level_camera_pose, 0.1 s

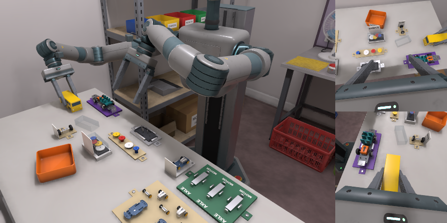R -442 561 1024, 39 82 -42, -74 0 -68, 47. L -161 448 886, -43 85 -29, -67 -9 74, 128. Base. Camera 589, 0 52 86, 100 0 0
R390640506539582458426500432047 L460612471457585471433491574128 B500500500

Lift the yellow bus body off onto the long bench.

R389641506539582458426500432037
